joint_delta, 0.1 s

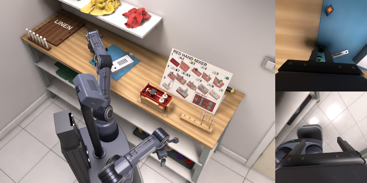R joints -41 -12 -21 108 -23 91 22, 295 -241 68, 0 0 -100, -1 -100 0, 110. L joints 45 21 -56 59 19 88 -56, 130 702 19, 0 0 -100, 61 -80 0, 23. Torso joints 298. Base. Camera 17 -838 1484, 17 60 -79, 95 -30 -2

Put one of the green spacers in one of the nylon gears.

L499497500488498513504495 B500500500
